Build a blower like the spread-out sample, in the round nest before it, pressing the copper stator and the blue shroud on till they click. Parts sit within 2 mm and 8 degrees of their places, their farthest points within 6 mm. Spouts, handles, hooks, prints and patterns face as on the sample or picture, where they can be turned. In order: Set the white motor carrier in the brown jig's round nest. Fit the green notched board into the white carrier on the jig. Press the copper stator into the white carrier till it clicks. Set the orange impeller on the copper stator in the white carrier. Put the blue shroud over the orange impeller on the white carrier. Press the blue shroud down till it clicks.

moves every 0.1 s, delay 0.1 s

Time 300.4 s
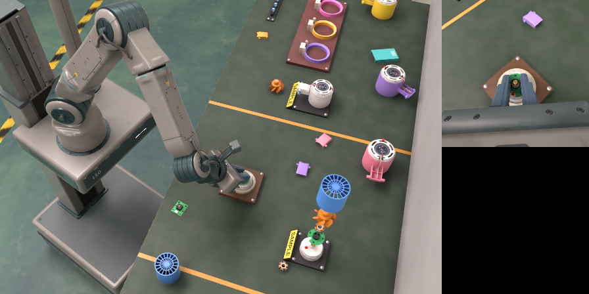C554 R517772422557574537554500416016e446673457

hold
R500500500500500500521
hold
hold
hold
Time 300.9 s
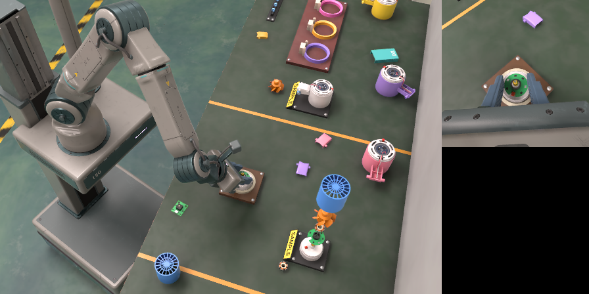C554 R517772422557574537554500416037e446673457

hold
R500494499
R500485498500499499500
R504472488
R510463475501498499509
R516469458501498499500
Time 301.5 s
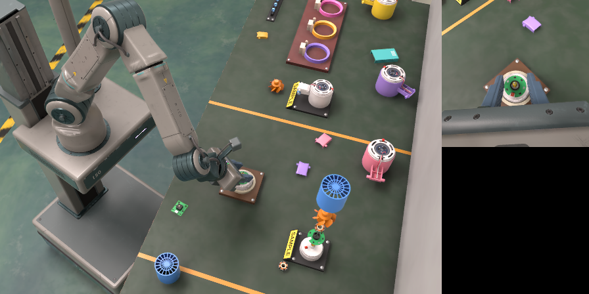C554 R517767421557573537555500416037e443672457

R520482448501498499500
R522494442501498499500
R523501442501498499500
R523507442501498498500
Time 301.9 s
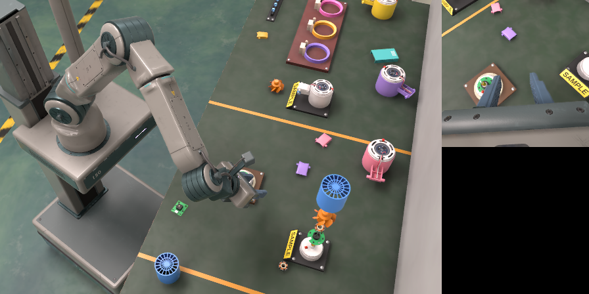C554 R525758402556572540557500418046e450679447

R523512442501498498500
R523517443501498498500
R522522445501499498500
R519527452501499498500
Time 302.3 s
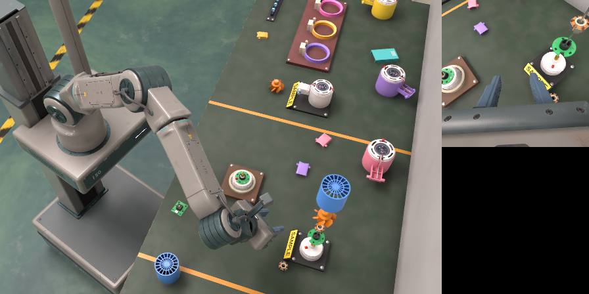C554 R534762379556571543560501420046e459698428

R515530461501499498500
R510527475500499498500
R506521488
R503511497
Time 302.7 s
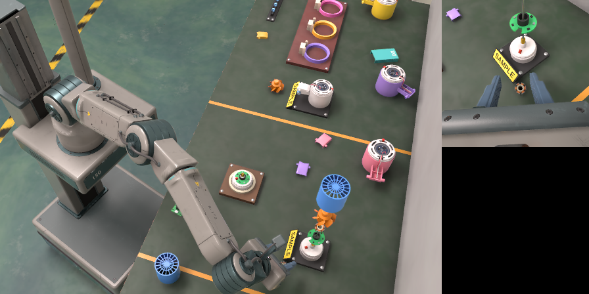C554 R541773363556569545562501421046e460721410

hold
R500501499500500500500
hold
R500500500
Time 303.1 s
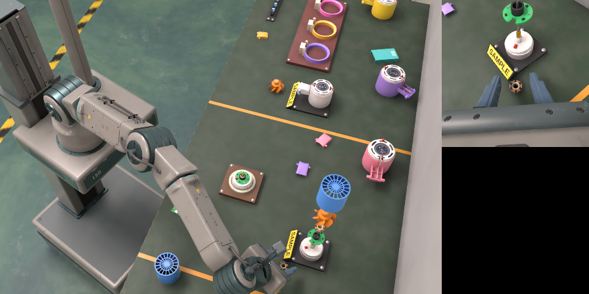C554 R541776362557569545562500421046e460723409

R501500501500501500500
R501502501500504500500
R500505500500507500500
R500509500500509500500
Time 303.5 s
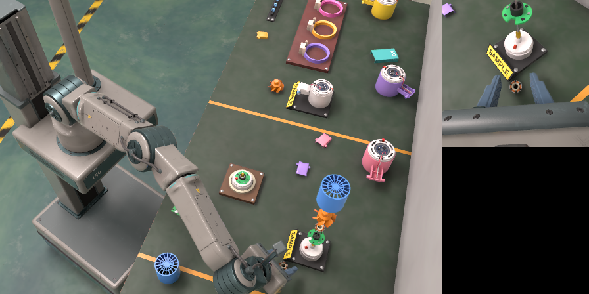C554 R542776362558569544560500420046e461722410

R500511500500508500500
R500512501
R500509500
R500505500
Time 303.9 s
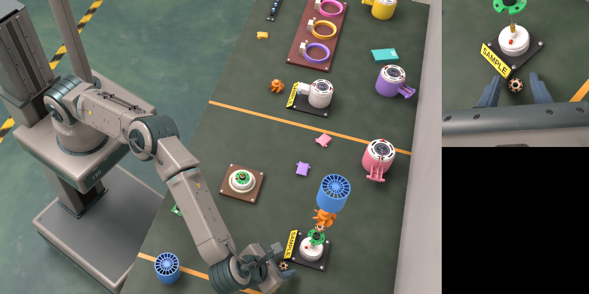C554 R542781362562569538552500415046e462718413

R500502500500500500471
hold
hold
hold
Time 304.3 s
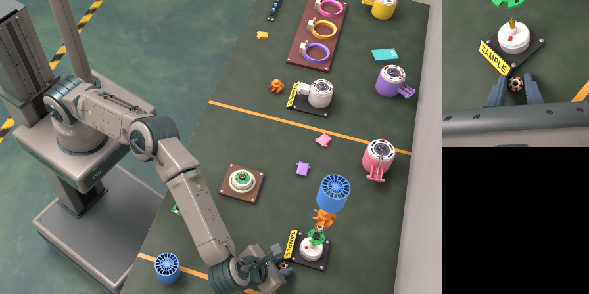C554 R542782362562569538552500415022e462719413

R500497500
R500488500500501500494
R498476504
R494462515500501500500
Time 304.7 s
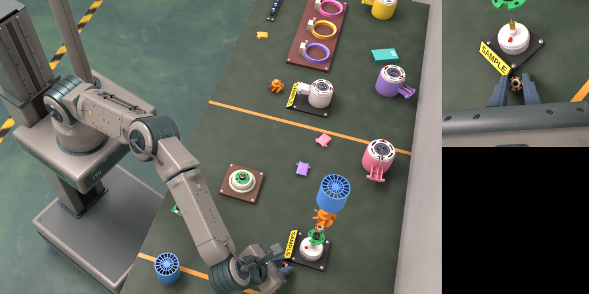C554 R542780362562569538552501414022e462718414

R489457528500502500500
R484463542e494444546
R480475552500502500500e491445551
R478485557500502500500
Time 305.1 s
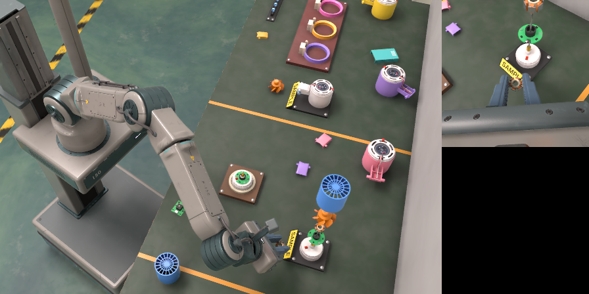C554 R537765372563569536549500413022e460700425

R476490558
R476494559500501501500
R477497558500502501500
R477500559
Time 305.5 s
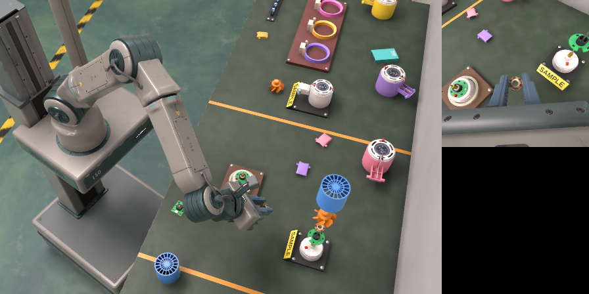C554 R528761395564569534547500412022e452681444

R477503555500502500500
R481506546
R486507534501501501500
R492508520
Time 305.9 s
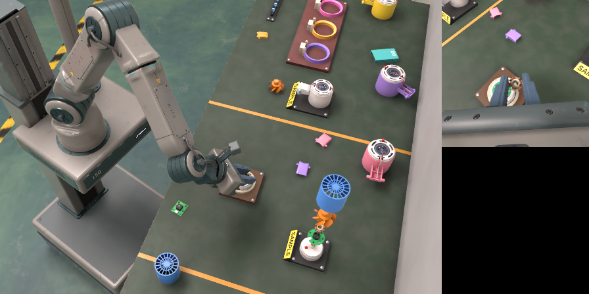C554 R519762416565569532544499410022e440670456

R496507510
R499504504500500500500
hold
hold
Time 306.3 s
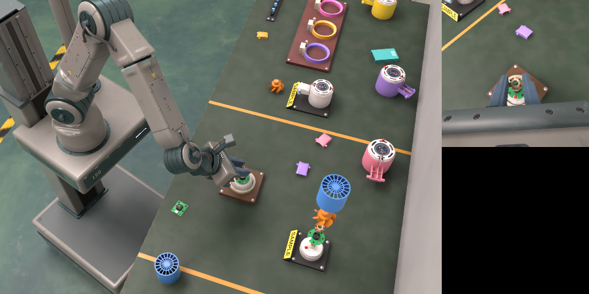C554 R517764422565569532544501410022e438668458

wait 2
R500501499e503502502
R500502499
R500504500
R500505500
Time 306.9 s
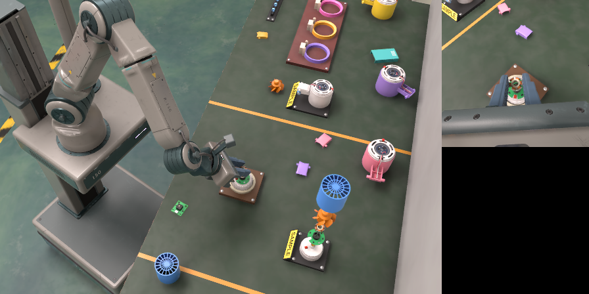C554 R517765422565569532544500410022e438669459

R500506500
R500506500
R500506500
R499506500
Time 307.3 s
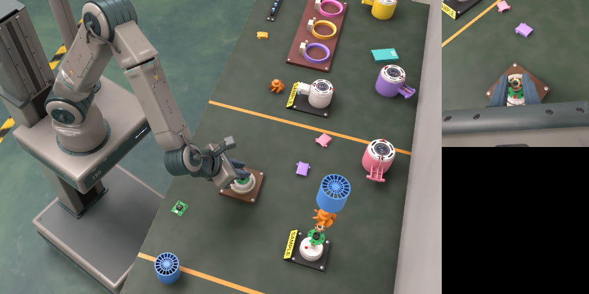C554 R517767422565569532544500410022e440669458

R500506500
R500506500
R500506500
R500505500
